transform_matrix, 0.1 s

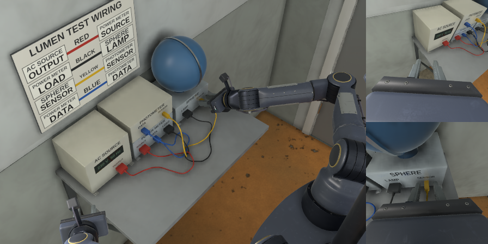R 641 -258 44, 83 0 -56, 1 -100 0, 33. L 536 383 159, 67 -47 -57, -57 -82 0, 31. Base. Camera -38 630 1138, 45 -50 -74, -75 -67 0
right matrix: 0.560 0.007 0.829 0.641 0.005 -1.000 0.005 -0.258 0.829 0.002 -0.560 0.044; gripper: 0.033
left matrix: 0.475 -0.567 0.673 0.536 -0.323 -0.824 -0.466 0.383 0.819 0.004 -0.574 0.159; gripper: 0.031
base: 0.000 0.000 0.000

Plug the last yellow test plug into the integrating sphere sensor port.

right matrix: 0.559 0.006 0.829 0.638 0.005 -1.000 0.004 -0.257 0.829 0.002 -0.559 0.050
left matrix: 0.475 -0.567 0.673 0.535 -0.322 -0.824 -0.467 0.384 0.819 0.005 -0.574 0.159
